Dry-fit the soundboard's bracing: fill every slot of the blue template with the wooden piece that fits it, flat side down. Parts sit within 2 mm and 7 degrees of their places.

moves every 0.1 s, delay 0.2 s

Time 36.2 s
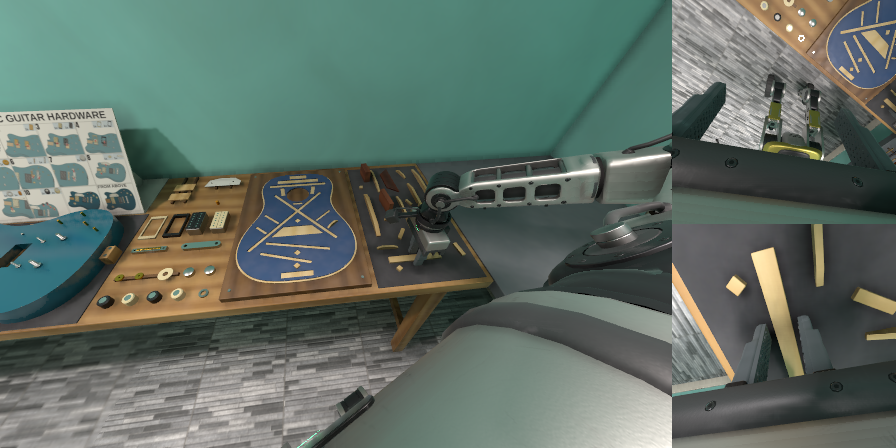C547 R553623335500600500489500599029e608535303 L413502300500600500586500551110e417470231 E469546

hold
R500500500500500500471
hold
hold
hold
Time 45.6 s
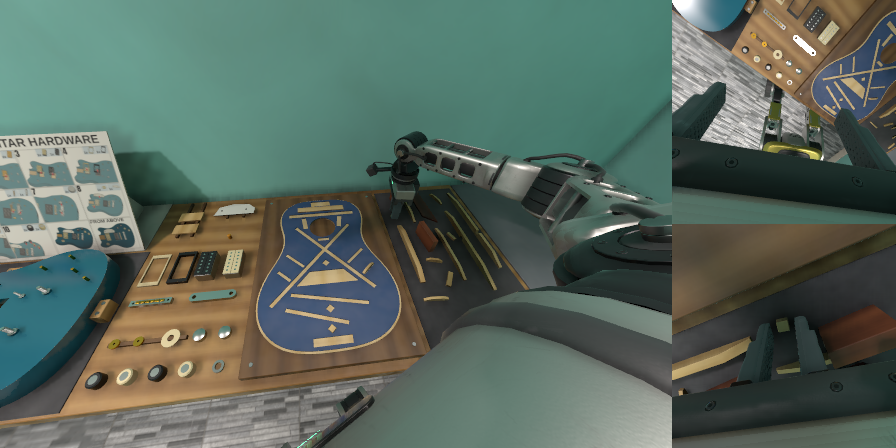C547 R545621374500600500505500600023e588555317 L413502300500600500586500551110e417470232 E469546

hold
hold
hold
R499500500500500500477
hold
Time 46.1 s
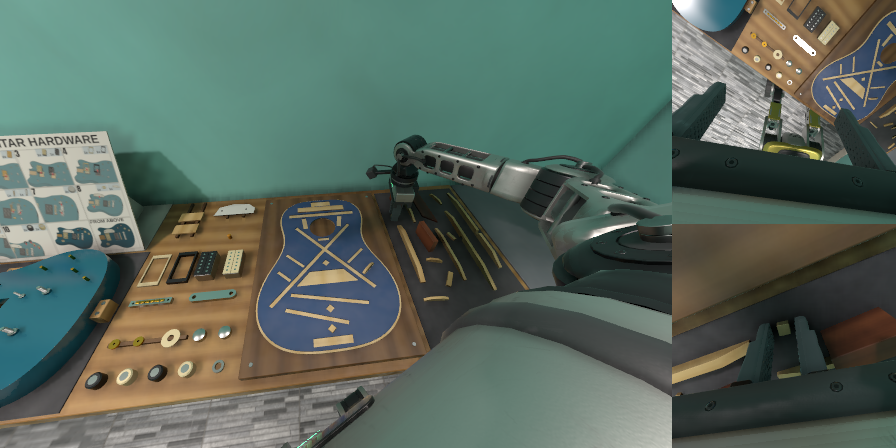C547 R545622374500600500505500600023e588555317 L413502300500600500586500551110e417470232 E469546

hold
hold
R498493498500501500500
R494481495500503499500
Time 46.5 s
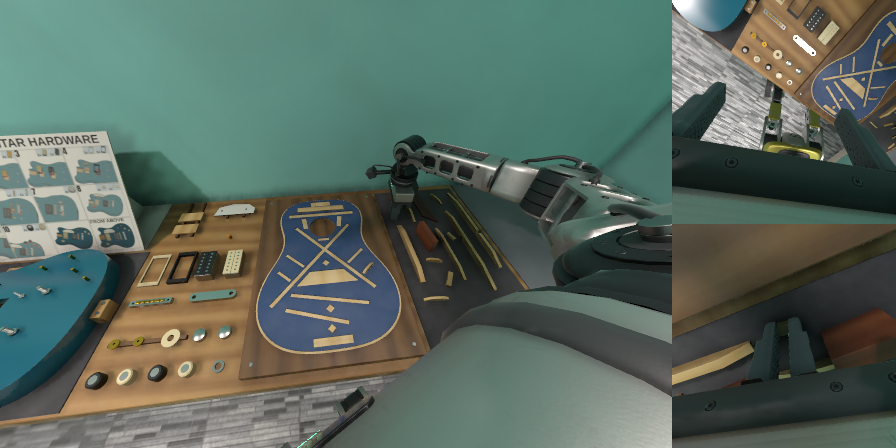C547 R545622374500600500505500600011e588555317 L413502300500600500586500551110e417470232 E469546

R485474487500506498500
R474474477500509498500
R466479469500512497500
R463485466500514496500
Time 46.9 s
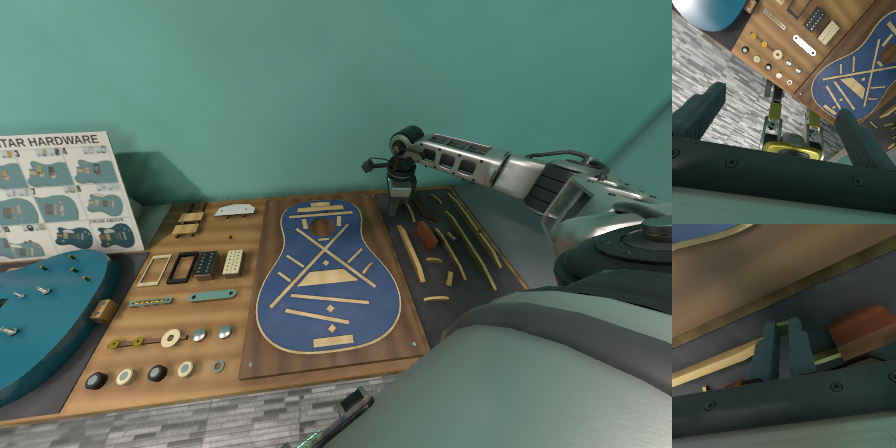C547 R539613369502600501513499599011e589553317 L413502300500600500586500551110e417470232 E469546

R461491465500514496500
R460495464500514497500e479516506
R460498464501514497500
R461500464501515497500
